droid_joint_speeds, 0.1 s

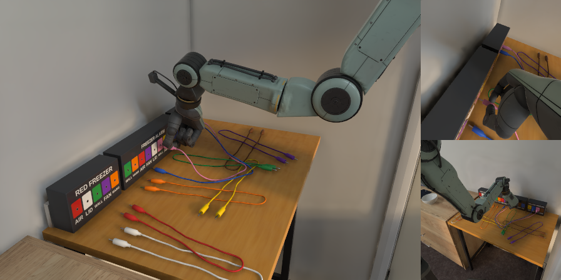R joints -8 19 81 -15 -87 100, 675 46 43, 25 40 -88, 9 -92 -39, 0, tips 23 42 128, 25 67 131, 8 54 76, -13 52 68. Torso joints 721. Camera 131 798 494, 44 -80 -41, -88 -48 0

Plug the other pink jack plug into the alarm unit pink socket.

[0.00, 0.09, -0.15, 0.00, 0.06, 0.01, 1.00, 0.000, 0.000, 0.000, 0.000, 0.000, 0.000, 0.000, 0.000, 0.000, 0.000, 0.000, 0.000, 0.000]
